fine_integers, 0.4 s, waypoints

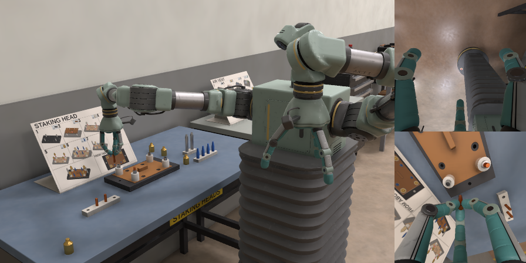R 290 -672 142, 0 1 -100, 84 55 1, 5, tips 0 -9 146, 10 6 146, -9 5 146. L 486 229 366, 0 0 -100, 51 -86 0, 142, tips 0 82 147, 71 -41 147, -71 -41 147. Base. Camera 1261 570 698, -74 -61 -30, -63 78 -2
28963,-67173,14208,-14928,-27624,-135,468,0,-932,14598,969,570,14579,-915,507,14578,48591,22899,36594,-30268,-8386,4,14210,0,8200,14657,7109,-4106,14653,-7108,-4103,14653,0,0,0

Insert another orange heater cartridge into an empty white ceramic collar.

25615,-68989,12583,-14924,-27598,-56,0,0,47,14092,-308,-227,13797,293,-185,13874,48635,22886,36562,-30276,-8385,-8,14210,0,8202,14656,7109,-4106,14652,-7110,-4104,14653,1,-2,0
